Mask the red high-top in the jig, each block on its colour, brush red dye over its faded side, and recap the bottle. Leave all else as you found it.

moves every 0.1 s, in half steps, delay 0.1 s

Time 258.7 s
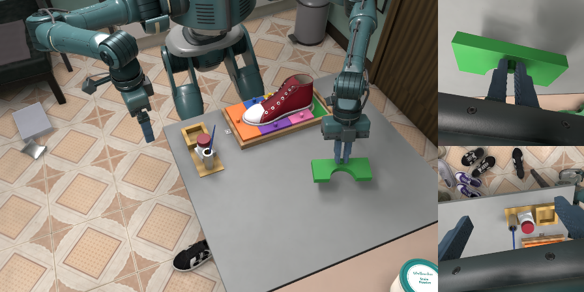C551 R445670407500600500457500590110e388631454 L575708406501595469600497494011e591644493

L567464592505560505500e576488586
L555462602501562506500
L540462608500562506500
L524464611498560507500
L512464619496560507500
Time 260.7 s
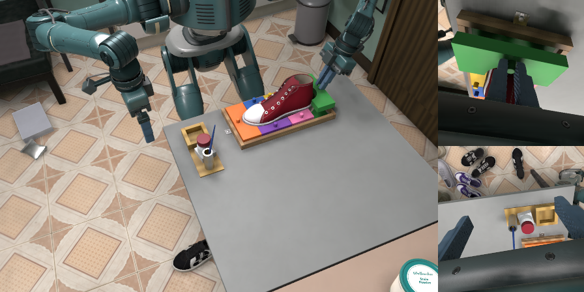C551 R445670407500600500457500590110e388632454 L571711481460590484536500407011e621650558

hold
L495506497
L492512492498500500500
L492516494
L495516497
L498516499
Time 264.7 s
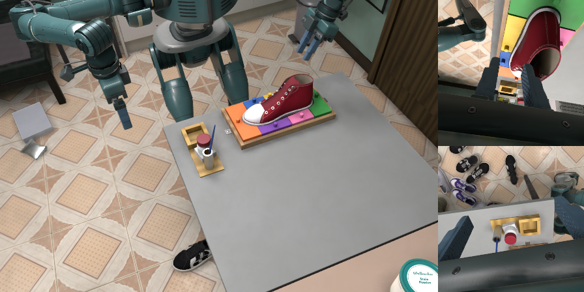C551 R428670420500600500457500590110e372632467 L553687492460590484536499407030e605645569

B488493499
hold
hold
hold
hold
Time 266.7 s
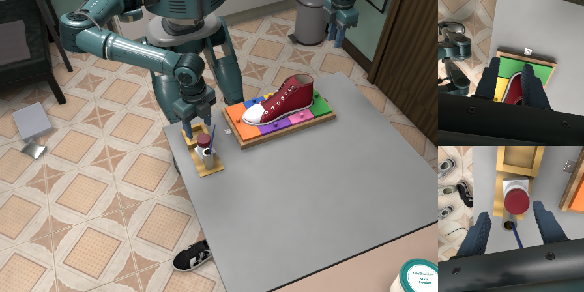C551 R476701428500600500573500568057e408634454 L581683500500600500535500406030e598642572

hold
R500498500
hold
hold
hold
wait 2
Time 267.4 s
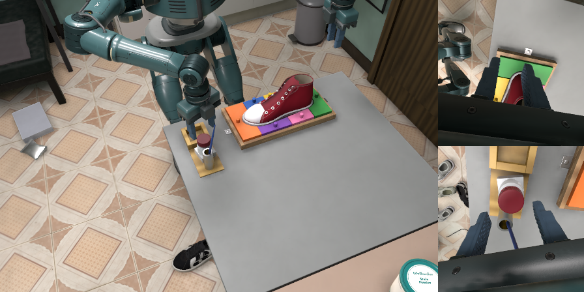C551 R479702428500600500575500566057e409635454 L581684500500600500535500406030e598642572

R500512500500500500495
R502528500
R502540500
R500542500498500500500
R500534500
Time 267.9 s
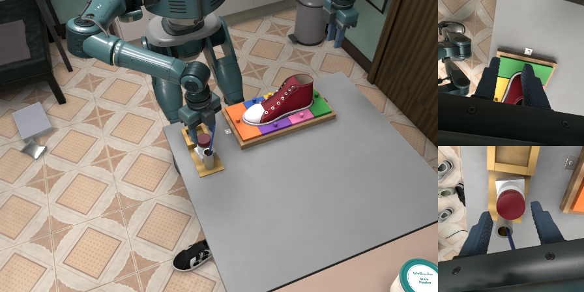C551 R479708428500600500575500566052e410637453 L581684500500600500535500406030e598642572

R500522500
hold
R500502500
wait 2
R500500500500500500460
R500500500500500500460
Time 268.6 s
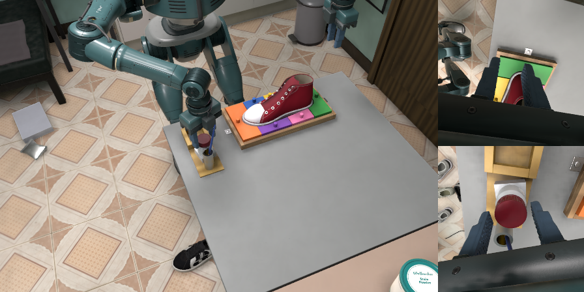C551 R479712428500600499575501566052e410640453 L581684500500600500535500406030e598642572

R500500500500500500460
R500500500500500500460
R500500500500500500490
R500500500500500500490
R500492500500500500490
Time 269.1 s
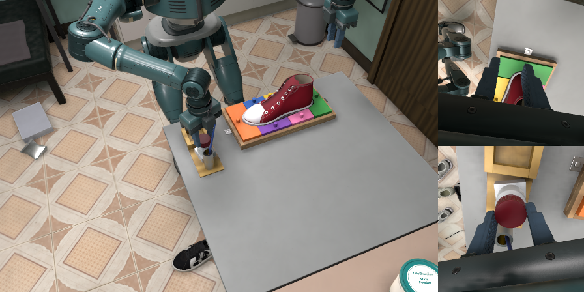C551 R479712428500600499575501566039e410640453 L581684500500600500535500406030e598642572

R500478500
R499464504500504500500
R494458516502510500500
R488464528502524500500
R483480537500542500500
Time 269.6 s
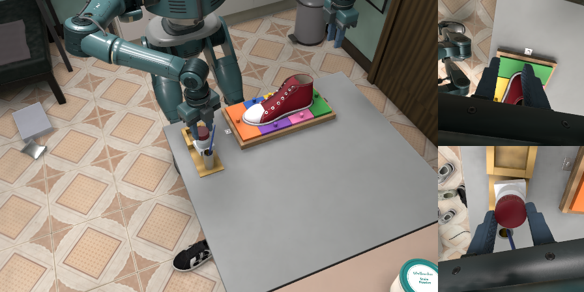C551 R478705430500600500579500562039e408636453 L581684500500600500535500406030e598642572

R483494537500564500500
R485498531502582500500e483482506
R489500523502592500500e489478507
R491500521500594500500
R491500521500594502500
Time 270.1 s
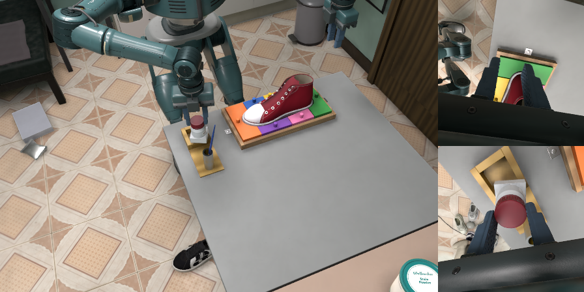C551 R474703439500600500600500497039e403631455 L581684500500600500535500406030e598642572

R490500519502594501500
R490500519500596500500
R491502521500594500500
R494504516500574500500
R496508507500546500500
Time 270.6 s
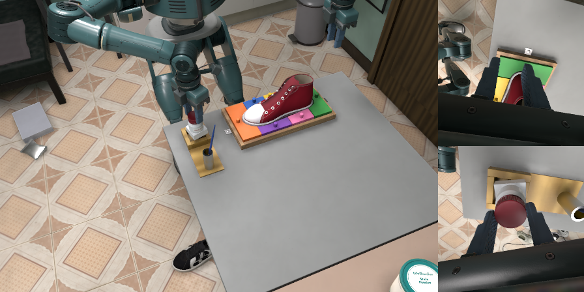C551 R471704444500600500562500422039e401628456 L581684500500600500535500406030e598642572

R497508505500522500500
R499504502
R500500500500502500500
hold
hold
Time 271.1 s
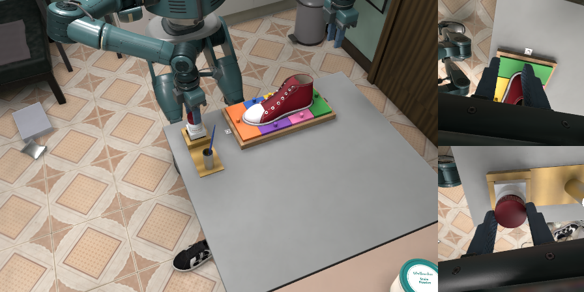C551 R471705445500600500550500413039e400628457 L581684500500600500535500406030e598642572

R498502500500498502500
R496502501
R496504501
R498506500
R500510500
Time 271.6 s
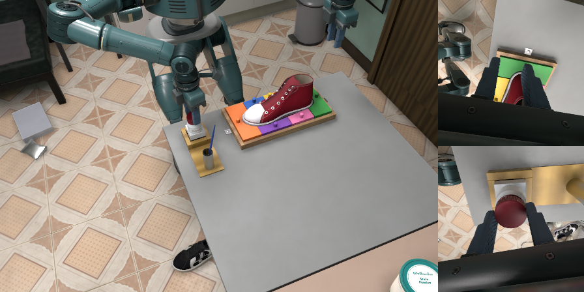C551 R470706445499600500550501414039e400628457 L581684500500600500535500406030e598642572

R500510500
hold
hold
R500500500
hold
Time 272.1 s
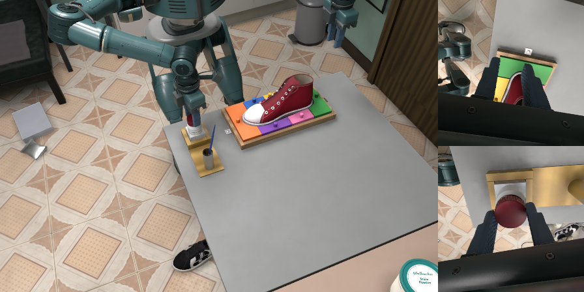C551 R470708445499600500550501414039e400629456 L581684500500600500535500406030e598642572

hold
hold
R500506500
R500514500
R500520500499496502500e508502498
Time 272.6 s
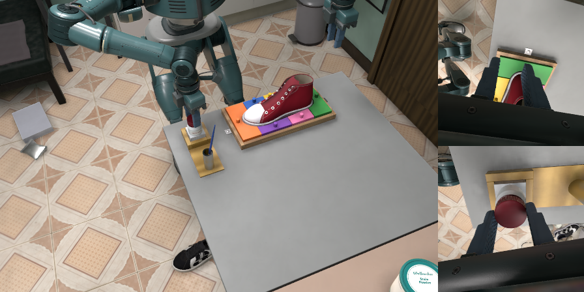C551 R470709445499600500550501414039e400629456 L581684500500600500535500406030e598642572

R500518500499486502500e508502498
R500510500500458500500e501506498
R498504500502430500500e496506499
R500500500502408500500
R500498500500396502500
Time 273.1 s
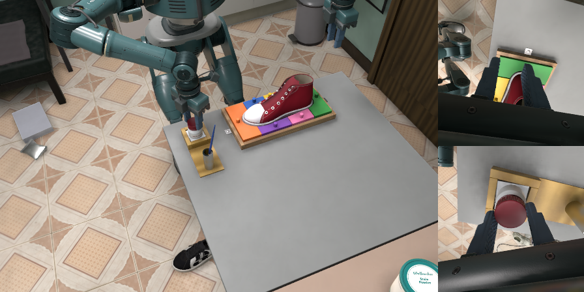C551 R470712445499600500579501439039e401631456 L581684500500600500535500406030e598642572

R500498500500394500500
R498498500502394500500
R500498500502394500500
R500500500500392500500e502502500
R500500500500396500500
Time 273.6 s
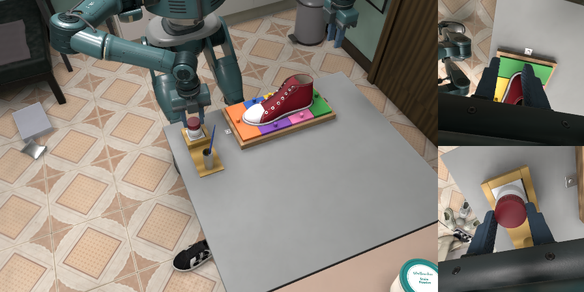C551 R470712445499600500594501533039e400635455 L581684500500600500535500406030e598642572

R498498500500394502500
R498498500500394502500
R498498499500394502500
R498500499500394502500
R498500499500394502500e502500500
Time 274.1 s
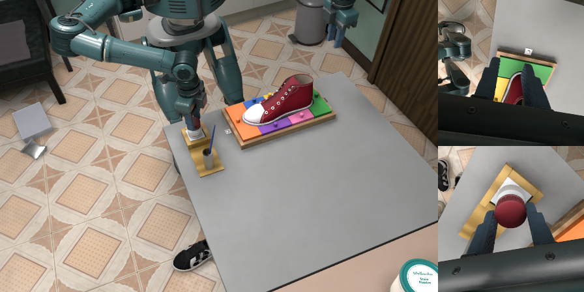C551 R471712445500600500523500597039e399636455 L581684500500600500535500406030e598642572

R498500499500394502500
R498498499499396502500
R497498497498394500500
R497500497500392500500
R496500499500394502500e500502500
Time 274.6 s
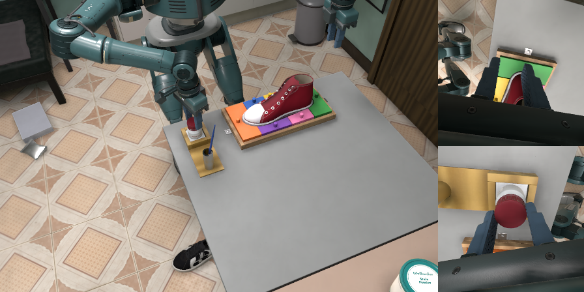C551 R471712445500600500430500572039e399638455 L581684500500600500535500406030e598642572

R498498499499396502500
R498498499499394502500
R498498499499392502500
R498500499500394500500e500500500
R500498498500396500500
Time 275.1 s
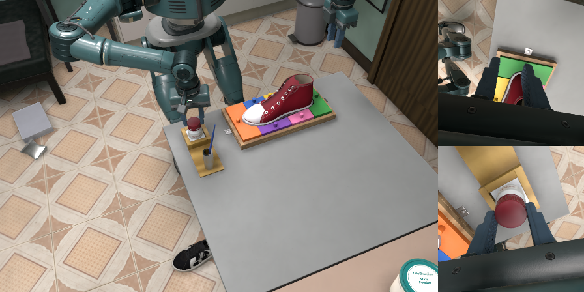C551 R470712445500600500400500490039e398640454 L581684500500600500535500406030e598642572

R500494498498406500500
R500488500498420500500
R500482500500450500500
R500478500500480500500
hold
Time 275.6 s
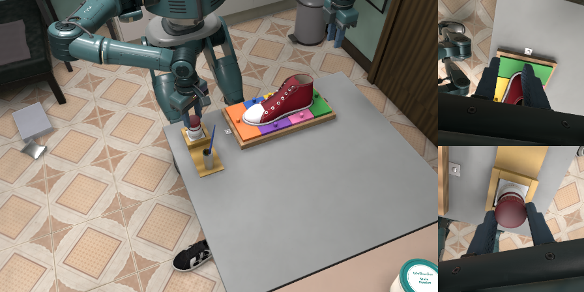C551 R470709445500600500436500423039e397640455 L581684500500600500535500406030e598642572

hold
hold
hold
hold
R503498503500510500500
R508496508500522500500
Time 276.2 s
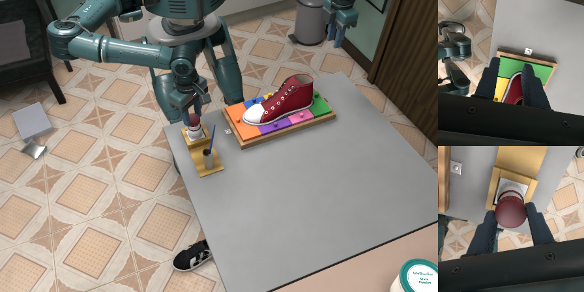C551 R470707445500600500437500422039e397639455 L581684500500600500535500406030e598642572

R511494512500540500500
R514492515500558500500e510488499
R515492517500568500500e516482500
R514494515500570500500
R514494515500574500500
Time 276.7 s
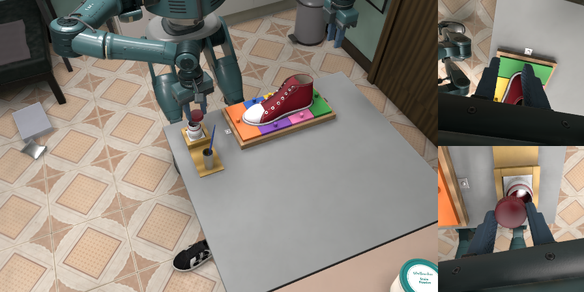C551 R473706448500600500411499455039e400636455 L581684500500600500535500406030e598642572

R514494515502574500500
R515494517500574500500
R515496517500574498500
R514502515500574498500e515488500
R514508515500574500500
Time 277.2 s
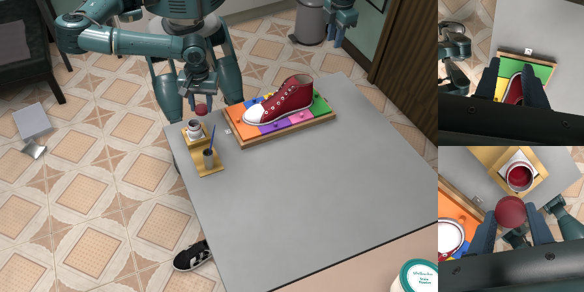C551 R477704452499600500401499516039e404635454 L581684500500600500535500406030e598642572

R515522517500574500500
R515536517500574500500
R514546515502574500500
R515552517501572498500
R515558517500562500500e530516496
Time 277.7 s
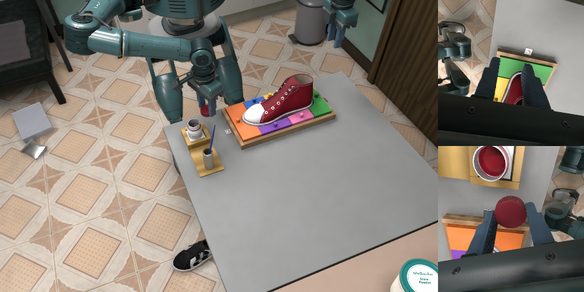C551 R481712457500600500440499580039e409636454 L581684500500600500535500406030e598642572

R515564517500550500500e532524496
R513556511500530500500e524526496
R508546508500514500500
R503528505
R500514502
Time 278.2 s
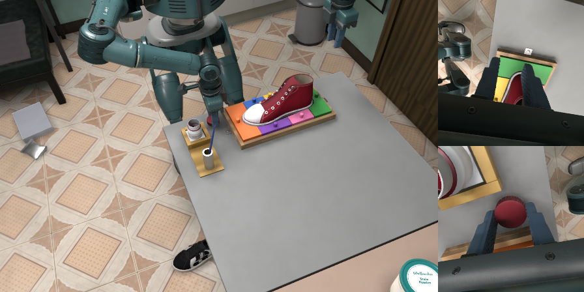C551 R485727461499600501474499597039e416642453 L581683500500600500535500406030e598642572

R500506500
hold
hold
R500502498500500500512
hold
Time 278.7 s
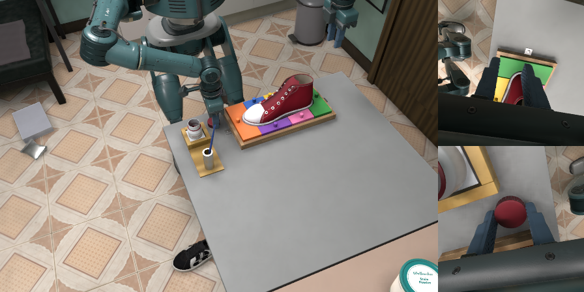C551 R485729461500600500474500597041e417643452 L581684500500600500535500406030e598642572

R500500500
hold
R500494500
R500484498500498500500
R500468492500492500500
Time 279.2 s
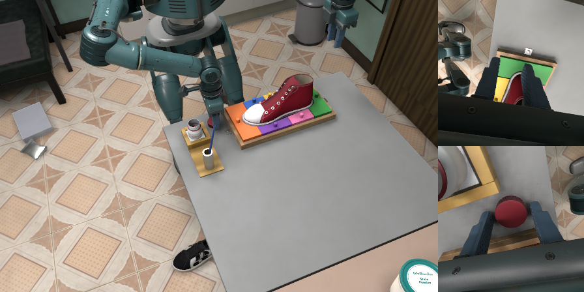C551 R485728461500600500474500597051e417643452 L581684500500600500535500406030e598642572

R503450479499480502500
R505436462497462505500
R506430449498444509500
R506430443501432510500
R507432440501428512500
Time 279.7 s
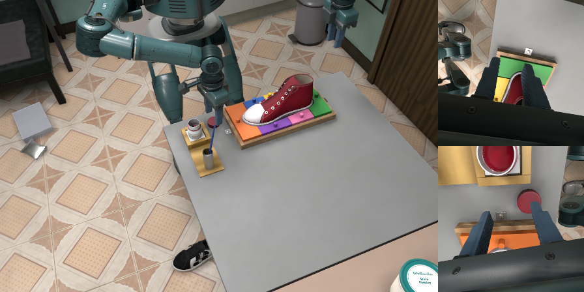C551 R486712452495600498443499582051e416637453 L581684500500600500535500406030e598642572

R506434443501428512500
R507434440503426514500
R506436441505426513500
R507434438505426513500
R505436439505430513500
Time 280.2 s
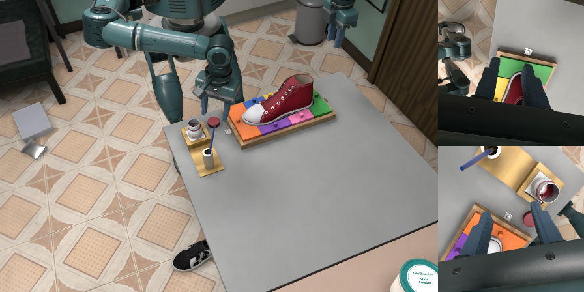C551 R487694435486599496405488528051e422631455 L581684500500600500535500406030e598642572

R507440438507434513500
R507452445507448511500
R507466453504466507500
R504480468501482504500
hold
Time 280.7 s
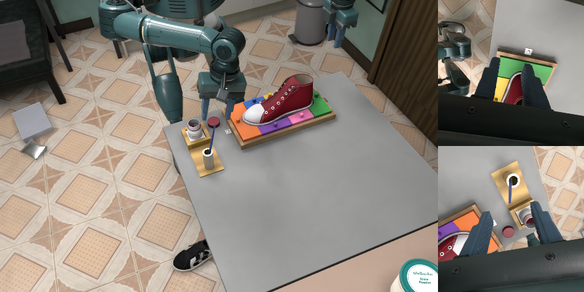C551 R489681421480598493404479482051e432629457 L581684500500600500535500406030e598642572

hold
hold
hold
R498512499500500500471
R495528497498500500500
R490548494
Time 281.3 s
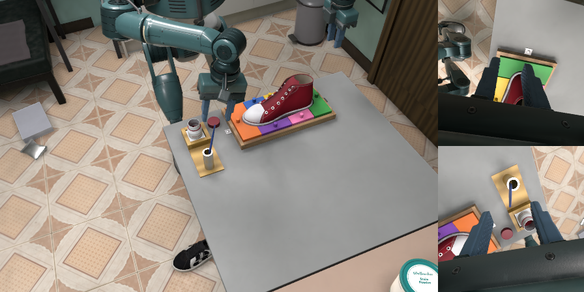C551 R489681420480598492404478480051e433629457 L581684500500600500535500406030e598642572

R488560495496500501500e486518493
R486566493
R488564495498500500500
R488558495498502499500
R490546494498500499500
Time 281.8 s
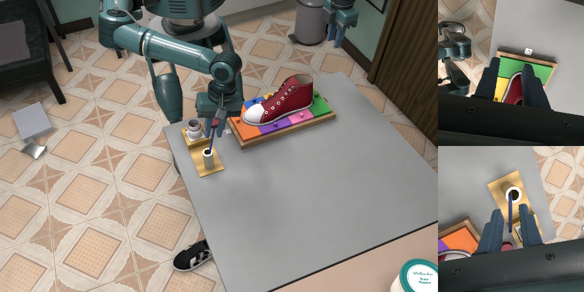C551 R486695418479597490405477481022e430635455 L581684500500600500535500406030e598642572

R493530496
R496518499
hold
R500502500
hold
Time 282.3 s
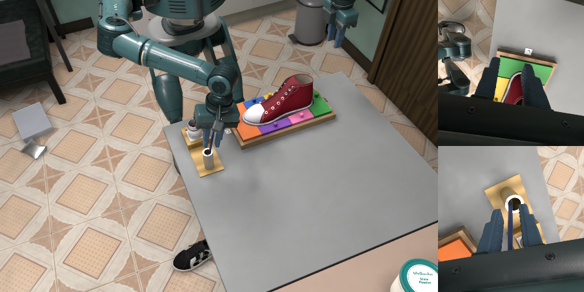C551 R484705418479597489404477481022e428638454 L581684500500600500535500406030e598642572

hold
R500498500500500500478
hold
hold
hold
hold
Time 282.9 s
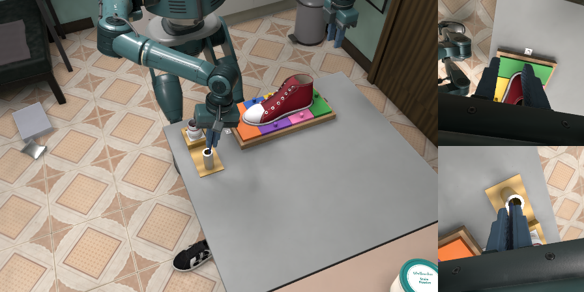C551 R484705418480597489404478481006e428638454 L581684500500600500535500406030e598642572

R500490500
R505474503
R508450506
R509434510
R507424511
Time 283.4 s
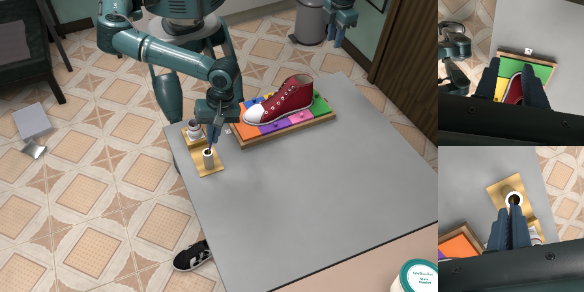C551 R485701418479597489404478481006e429636455 L581684500500600500535500406030e598642572

R500422516502496500500
R484438533507486494500
R468460552510476491500
R455480567513468486500
R450492579514464484500e397494501
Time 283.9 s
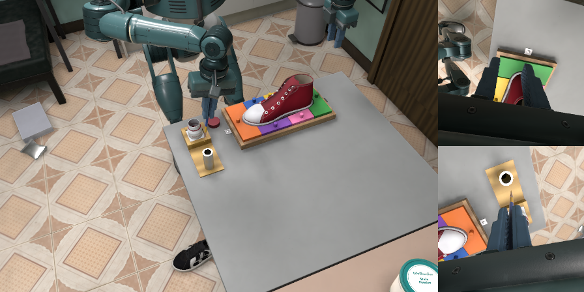C551 R484683424483598490405481474006e421627456 L581684500500600500535500406030e598642572

R450498579514464484500e403500506
R456504569513466486500
R471512547510478489500
R486516524505490495500
R496512509
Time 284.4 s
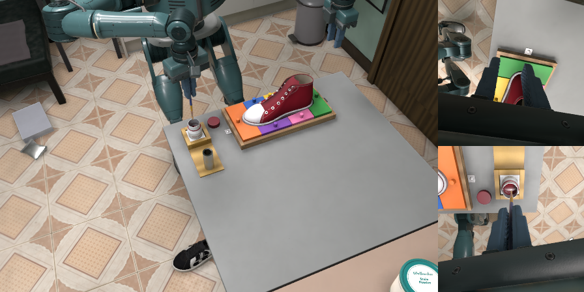C551 R471681444499600499417498444006e398628457 L581684500500600500535500406030e598642572

R500504502502498500500
R500502500
hold
hold
hold
R501530498495500497500
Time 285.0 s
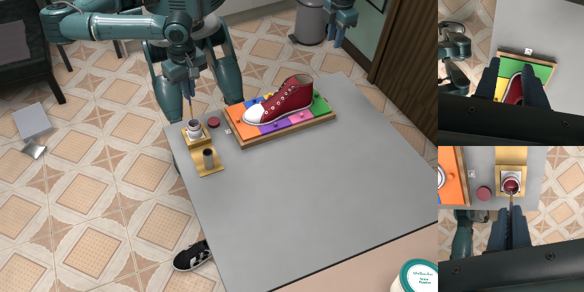C551 R471683445500600500418500442006e397629457 L581684500500600500535500406030e598642572

R503560495490498494500
R501576496
R500572498497500497500
R500546500
R500508500
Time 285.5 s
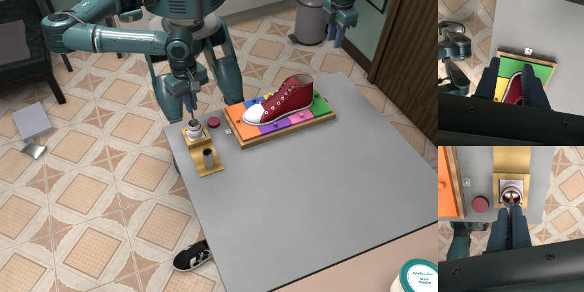C551 R471698444503600496419500441006e395636456 L581684500500600500535500406030e598642572

R500466500e501478504
R500434500
R500418500
R503420503
R512442515497496497500
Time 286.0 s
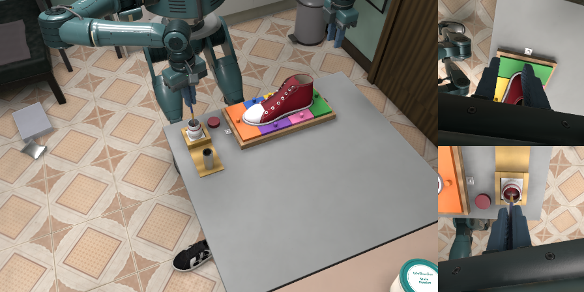C551 R471690444503600495419500442006e395631457 L581684500500600500535500406030e598642572

R527468532494492491500
R548488558490486484500
R570494579486480477500e521484501
R582504588483478473500
R589512589481478474500
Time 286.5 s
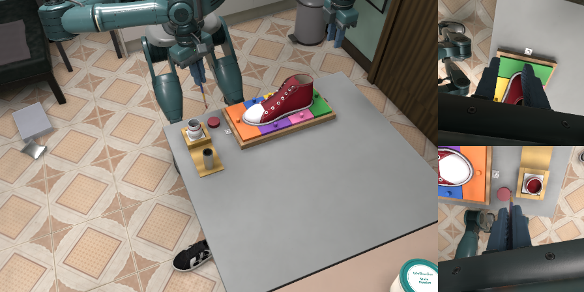C551 R481679456515598489425504434006e398626458 L581684500500600500535500406030e598642572

R587520583481480476500
R591526582481480476500
R594532577480480476500
R596538570477480475500
R596544562475480475500
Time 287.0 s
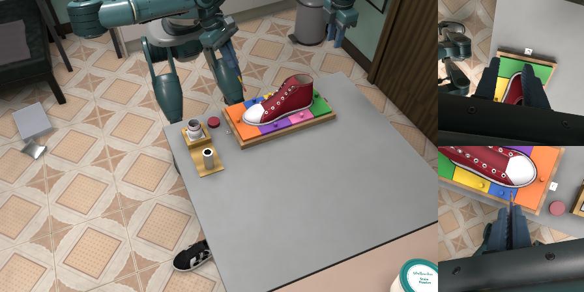C551 R505684479540588476441505419006e418625456 L581684500500600500535500406030e598642572

R597548556473480476500
R600554545471482474500
R599558533469482475500
R579550517474484478500
R555538505480490485500
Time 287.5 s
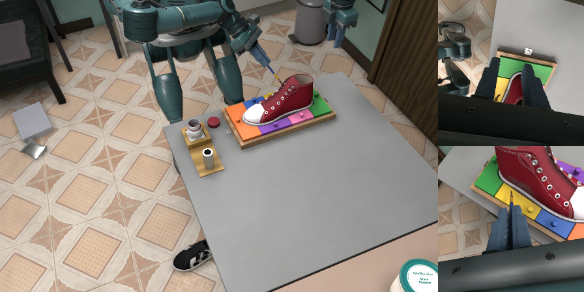C551 R532698493564569465457495410006e448635462 L581684500500600500535500406030e598642572

R529520499488496493500
R510506498495498497500
hold
hold
hold
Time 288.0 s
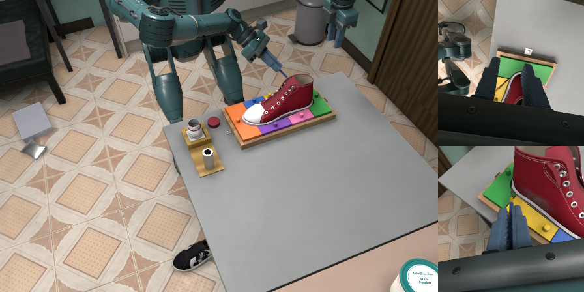C551 R540703494570560463461489408006e454640464 L581684500500600500535500406030e598642572

hold
R500502498
hold
R500500498
hold
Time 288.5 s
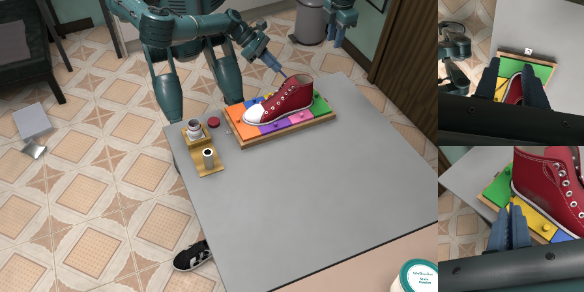C551 R539703494570561463461489409006e454640464 L581684500500600500535500406030e598642572

hold
hold
R503502489500502500500
R503502481
R497502480
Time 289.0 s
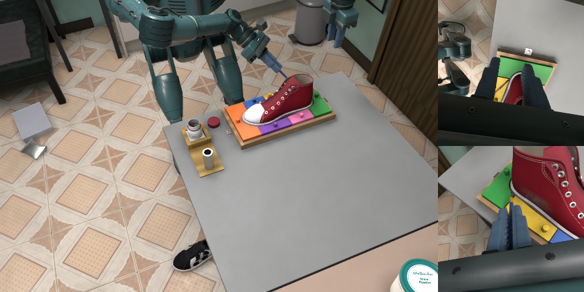C551 R539703493570561463461489409006e454640464 L581684500500600500535500406030e598642572

R488500485
R480500487500502500500
R475500490
R473500490
R472500488
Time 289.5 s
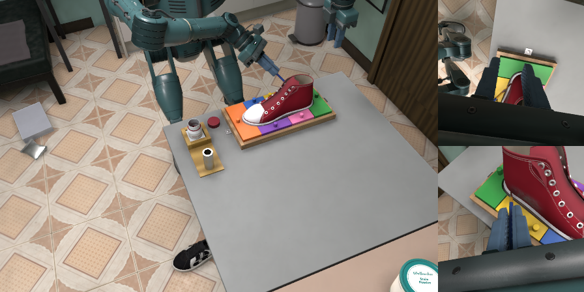C551 R536704490571561464461490408006e449640461 L581684500500600500535500406030e598642572

R472500488
R472500488
R474500488
R474500488
R472500488
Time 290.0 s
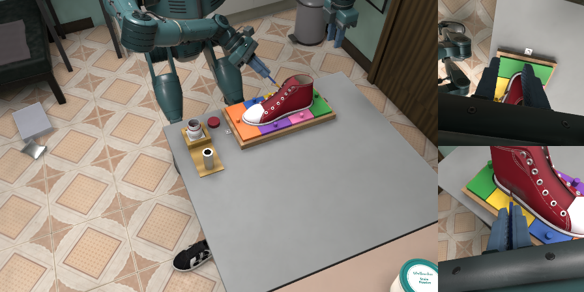C551 R529704487571561464461490408006e442639458 L581684500500600500535500406030e598642572

R472500488
R472500488
R472500488
R474500488
R474500488
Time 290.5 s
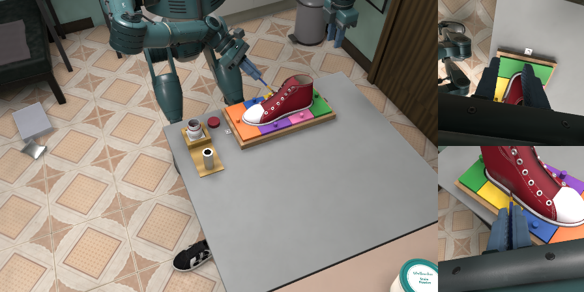C551 R522704485571561464461490408006e436638456 L581684500500600500535500406030e598642572

R476498494
R482496509
R501494520
R525496527
R556500527
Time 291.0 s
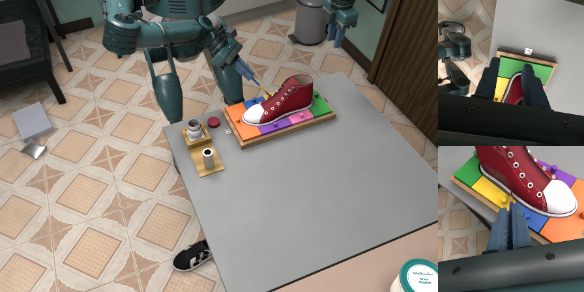C551 R517703486570561462460489409006e434638456 L581684500500600500535500406030e598642572

R583502526
R592504522
R584504516
R549504500
R517502485
